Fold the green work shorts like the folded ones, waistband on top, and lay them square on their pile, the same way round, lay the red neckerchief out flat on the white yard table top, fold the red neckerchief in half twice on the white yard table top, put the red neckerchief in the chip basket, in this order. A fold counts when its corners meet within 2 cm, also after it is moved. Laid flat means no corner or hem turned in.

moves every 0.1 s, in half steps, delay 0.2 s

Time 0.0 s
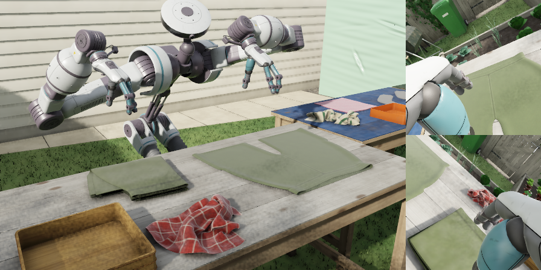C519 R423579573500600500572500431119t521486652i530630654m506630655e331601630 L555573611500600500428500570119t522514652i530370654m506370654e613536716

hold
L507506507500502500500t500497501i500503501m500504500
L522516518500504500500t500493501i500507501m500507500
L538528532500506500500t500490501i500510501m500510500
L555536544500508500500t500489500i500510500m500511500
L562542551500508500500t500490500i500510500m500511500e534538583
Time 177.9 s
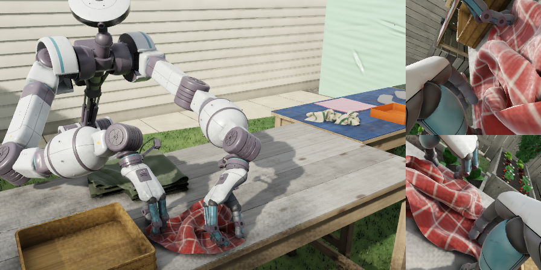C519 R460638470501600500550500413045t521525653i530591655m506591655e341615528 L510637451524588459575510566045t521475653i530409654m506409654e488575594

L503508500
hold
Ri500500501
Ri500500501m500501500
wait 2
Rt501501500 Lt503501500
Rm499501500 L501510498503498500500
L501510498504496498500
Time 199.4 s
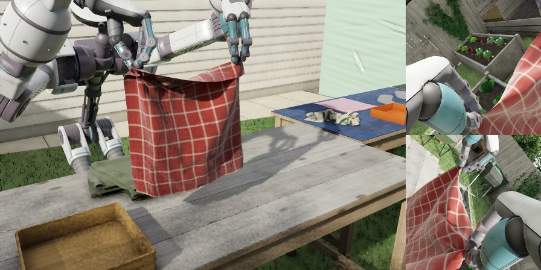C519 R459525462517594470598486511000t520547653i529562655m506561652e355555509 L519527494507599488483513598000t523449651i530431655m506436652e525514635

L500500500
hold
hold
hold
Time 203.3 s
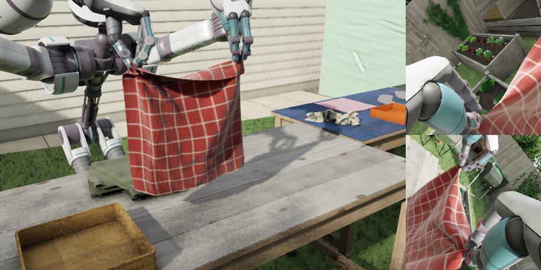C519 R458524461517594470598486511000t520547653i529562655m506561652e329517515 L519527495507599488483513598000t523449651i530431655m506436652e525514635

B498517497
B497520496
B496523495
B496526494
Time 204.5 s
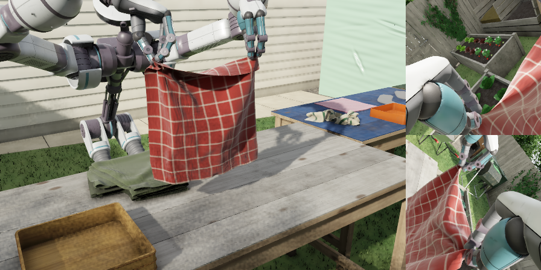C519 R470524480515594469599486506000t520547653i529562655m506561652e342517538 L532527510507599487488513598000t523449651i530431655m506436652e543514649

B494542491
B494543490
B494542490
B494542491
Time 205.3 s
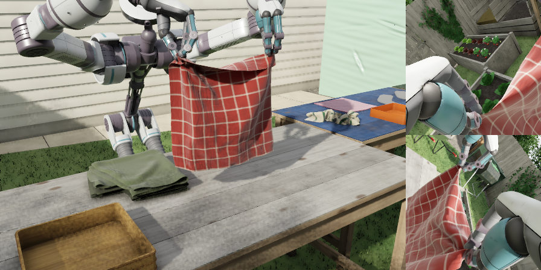C519 R484524499514594468599486501000t520547653i529562655m506561652e359517563 L547527526506599487493513599000t523449651i530431655m506436652e566514665

B495534493
B495531493
B496529494
R498500499 B496526495
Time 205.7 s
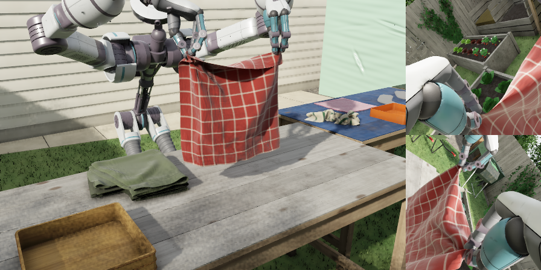C519 R490524507513594468599486499000t520547653i529562655m506561652e367517575 L554526533506599487495513599000t523449651i530431655m506436652e576514671

B497523495
B497519495
B498516496
B498512498
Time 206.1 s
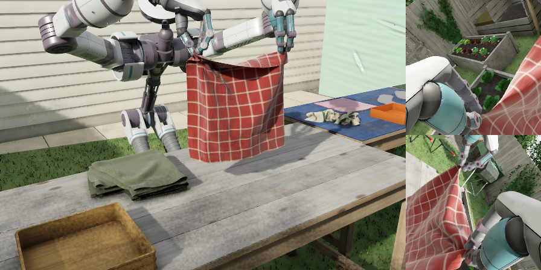C519 R494524513512594468599486498000t520547653i529562655m506561652e373517583 L559527538505599487497513599000t523449651i530431655m506436652e583514676

B499508498
B499504499
hold
hold
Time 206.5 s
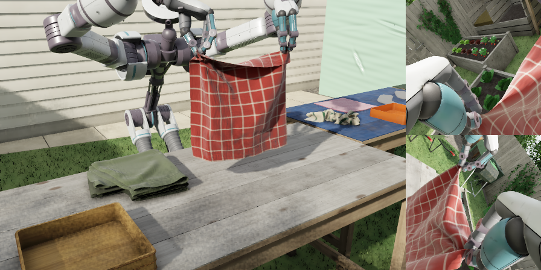C519 R496524515512594468599486497000t520547653i529562655m506561652e375517586 L561527540505599487497513599000t523449651i530431655m506436652e586514678

hold
hold
hold
hold
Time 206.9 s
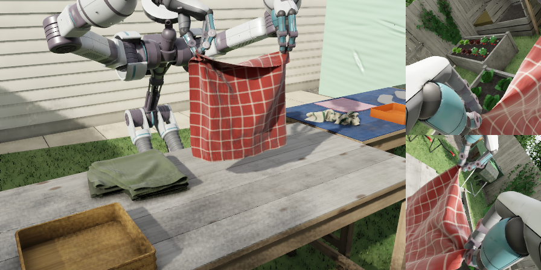C519 R496524515512594468599486497000t520547653i529562655m506561652e376517587 L561527539505599487497513599000t523449651i530431655m506436652e587514678

hold
hold
hold
hold
hold
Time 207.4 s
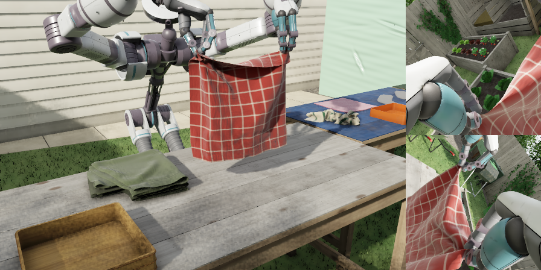C519 R496524515512594468599486497000t520547653i529562655m506561652e376517587 L561527540505599487497513599000t523449651i530431655m506436652e587514678

hold
R505500511500496500500 L505500513500498500500
R511500523499492502500 L509500529500496500500
R517502539498488503500 L515500548500494500500
R520502551496484502500 L519502560500494500500
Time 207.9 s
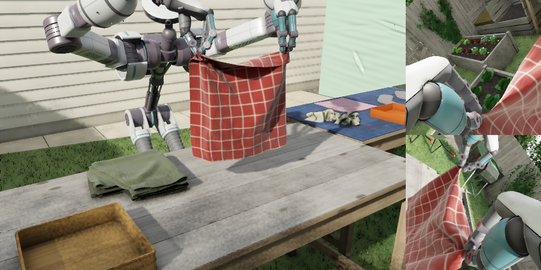C519 R497524516513594468599486499000t520547653i529562655m506561652e376517587 L561527541506599487497513599000t523449651i530431655m506436652e587514678

R518504557497482500500 L519504567500492500500
R515504555499484502500 L513506568502492501500e536496557
R511506554499484502500 L510506566502492501500
R509508556498482503500e490500503 L507506566502492501500
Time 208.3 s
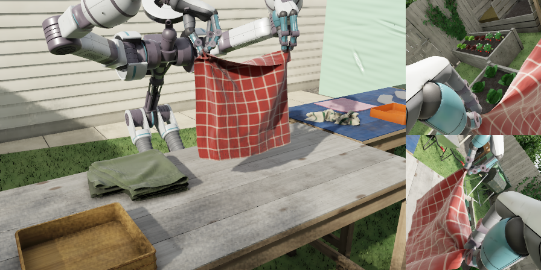C519 R501525526515593467599487509000t520547653i529562655m506561652e375518587 L565527553507599486492514599000t523449651i530431655m506436652e594515688

R508508557498482503500e487498505 L504506567502492501500
R508506557498484503500 L503506566502494501500
R506508558499486502500 L501508567502494501500
R502512556499486502500 L501510567
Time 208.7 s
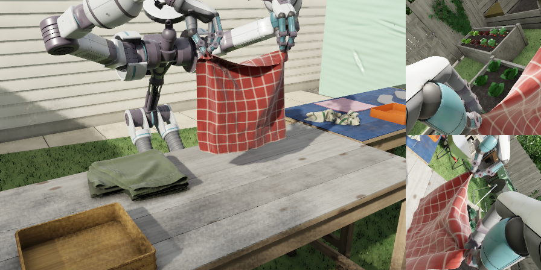C519 R502526538517593467597489521000t520547653i529562655m506561652e373518587 L566529566507599487486514598000t523449651i530431655m506436652e601514700

R499510556499490502500 L498510565502496501500
R498510558499492502500 L495512565e519500553
R496510561499492502500e480498508 L491512565503498502500
R492512560499492502500e477500508 L490512566
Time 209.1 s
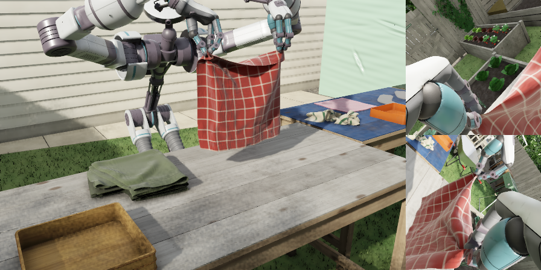C519 R503528549519592467595491529000t520547653i529562655m506561652e370519588 L566531579507599487483514598000t523449651i530431655m506436652e606516710

R490514559499494502500e477502508 L488512565
R491516557499494502500e477502508 L487514564503498500500
R490516559499494502500 L487514564504498501500
R486512558499494502500 L485514563
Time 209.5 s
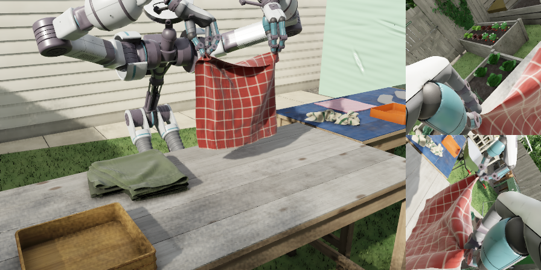C519 R501531561519592466594493533000t520547653i529562655m506561652e365519589 L564533593506599488482513598000t523449651i530431655m506436652e610517721

R486514558499494502500 L483516562503500502500
R484514557499492502500 L480516562
R481516558498492503500e473504510 L479516561503498502500
R478516558498492503500e472502512 L476516561
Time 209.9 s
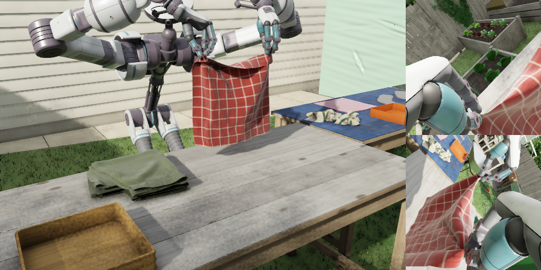C519 R499534573520592465593494537000t520547653i529562655m506562652e360520591 L561536605506599490481511598000t523449651i530431655m506436652e612519730

R477514557e474500513 L473514559503498502500
R475516556e472504512 L472514561e504500540
R475516556502498501500e471504514 L471514558502498501500e503500537
R473514555502496501500 L471514558502498501500e503502537
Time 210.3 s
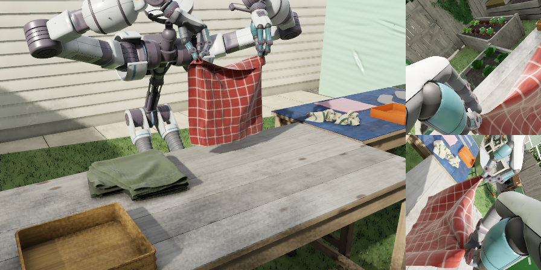C519 R494537584520591464591496541000t520547653i529562655m506562652e355521593 L556539618505599491480510597000t523449651i530431655m506436652e614521738

R471514555 L471514558502498501500e501502533
R470514552 L470514557502496501500
R470514550499498502500 L469514551
R473512542 L470512542503498502500
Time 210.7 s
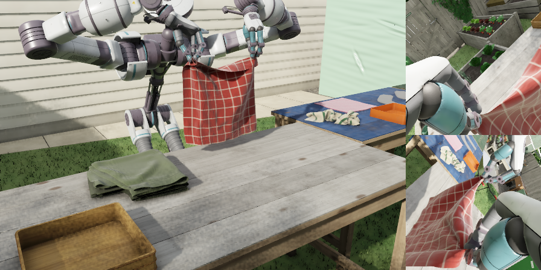C519 R489540595520591465591496542000t519547653i529562655m506562653e349522596 L551542630505599491478510597000t523449651i530431655m506436652e615521746

R476508530502498501500 L476508530
R483506520502498501500 L483506517
R491504509 L491504509
R498502503
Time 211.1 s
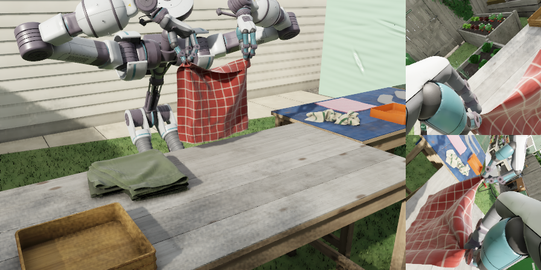C519 R484542603520591464590497543000t520547653i529562655m506562653e344524599 L545544638504600492477509597000t523449651i530431655m506436652e615522750

hold
hold
hold
hold
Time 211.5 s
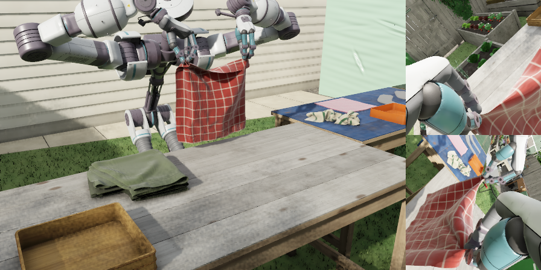C519 R483542604520591464590497544000t519547653i529562655m506562653e343524599 L544545638504600492477509597000t523449651i530431655m506436652e615522750

hold
hold
hold
hold
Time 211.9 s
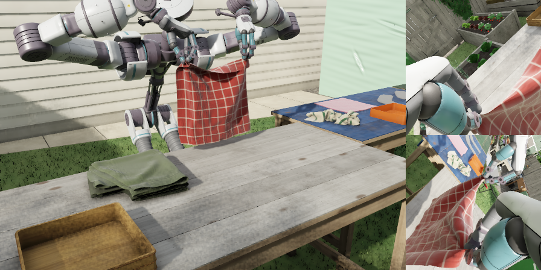C519 R483542604520591465590497544000t519547653i529562655m506562653e343524599 L544545638504600492477508597000t523449651i530431655m506436652e615522750

hold
hold
hold
hold
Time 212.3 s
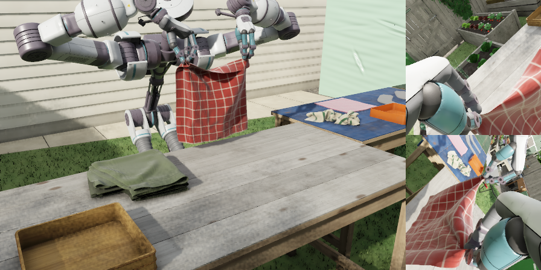C519 R483542604520591465590497544000t519547653i529562655m506562653e343524599 L544545638504600492477508597000t523449651i530431655m506436652e615522750

hold
hold
hold
hold
